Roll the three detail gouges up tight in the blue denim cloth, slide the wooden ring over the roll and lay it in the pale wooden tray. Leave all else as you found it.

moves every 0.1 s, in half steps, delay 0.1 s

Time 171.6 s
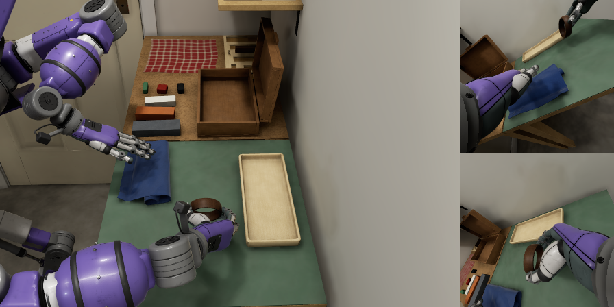C541 R490672403472538588592536514065t515510624i521589625m504591625r487585622e408649339 L429682448507600497401507484029t556396574i527357597m504347602r482355598e422617516

L500502500
L503504500
L515516504502500499500
L527532507500502497500e503518508
L536542509500502493500e507526513
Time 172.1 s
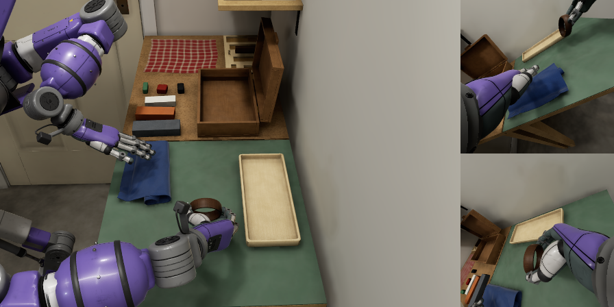C541 R490672403472538588592536514065t515510624i521589625m504591625r487585622e408649339 L430684449507600497401507484029t556396574i527357597m504347602r482355598e423618516

L539546509500502493500e506526508
Ri498491501m501494500 L524542505
L504534502
L489520498
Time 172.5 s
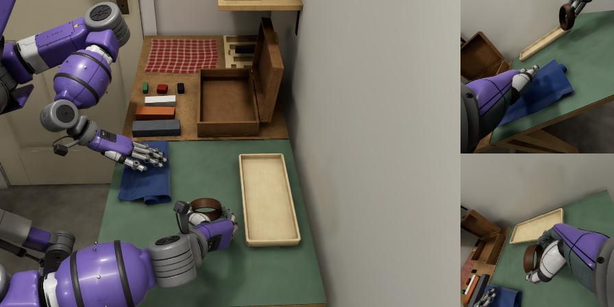C541 R490672403472538588592536514065t515510624i521589625m504591625r487585622e408649339 L437694450511599497402510486029t556396574i527357597m504347602r482355598e424624517

L479508498
L473502497
L473502497m500501502
L475502496m500502503
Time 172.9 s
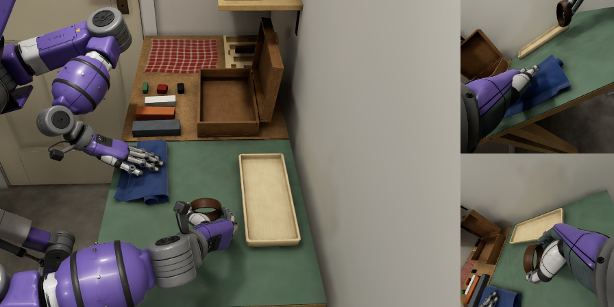C541 R490672403472538588592536514065t515510624i520589626m504591625r487585622e408649339 L433695450511599497402511486030t556396574i527357597m505345600r482355598e425625515

L475498496
L480486497
L486474498
L485468496501500504500e493476497
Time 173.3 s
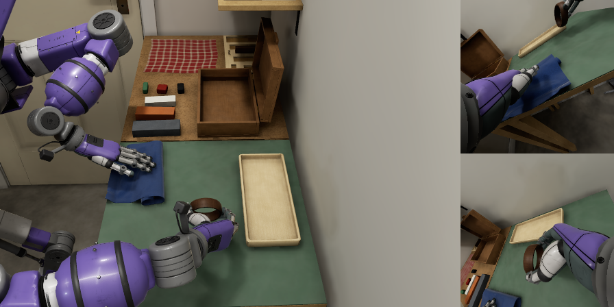C541 R490672403472538588592536514065t515510624i520589626m504591625r487585622e408649339 L428694449511599497402510486029t556396574i527357597m505347602r482355598e426625513

L481470494500500507500m500499499e493474497
L486484495
L494494499500500503500
hold
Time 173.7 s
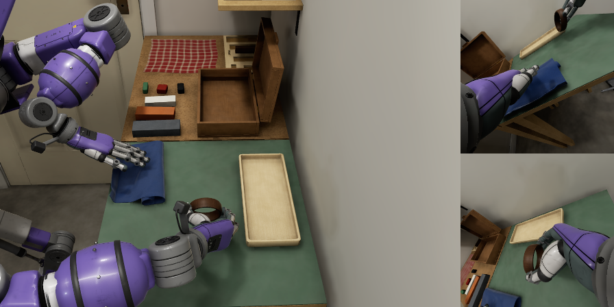C541 R490672403472538588592536514065t515510624i520589626m504591625r487585622e408649339 L425689448508600497401508486029t556396574i527357597m505346602r482355598e425621512

hold
hold
Rt499515499i500491500
hold
L500506500
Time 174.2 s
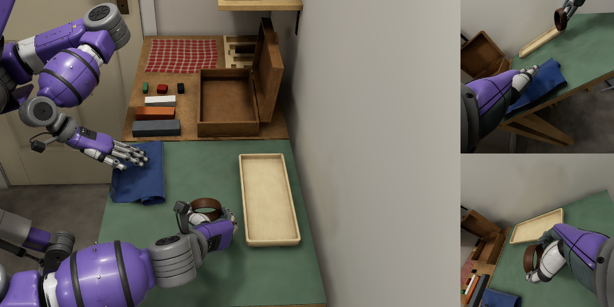C541 R490672403472538588592536514065t515510624i520589626m504591625r487585622e408649339 L425689449507600497401507486030t556396574i527357597m505346602r482355598e425621513

L500518500500500503500
L498524501
Rt502515499 L498524501
L498518501
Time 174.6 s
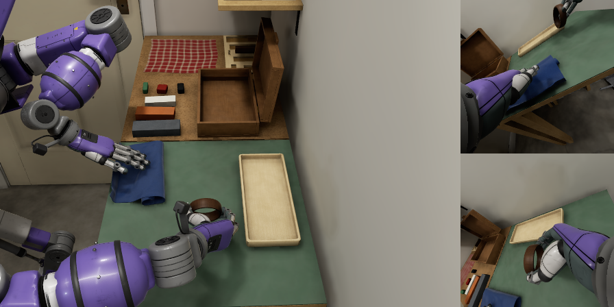C541 R490672403472538588592536514065t513510624i521589626m505591625r487585622e408649339 L425692449506600497401505486030t556396574i527357597m505346602r482355598e425623512

hold
L500504500
Lm499502502
hold
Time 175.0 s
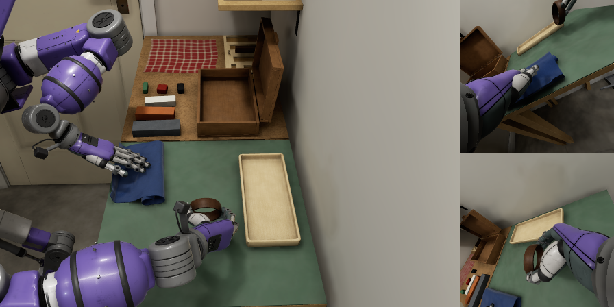C541 R490672403472538588592536514065t514510624i521589626m505591625r487585622e408649339 L424694449507600497401506486030t556396574i527357597m505345600r482355598e426625512

Lm499503503
hold
Lm500503503
Lm500503504
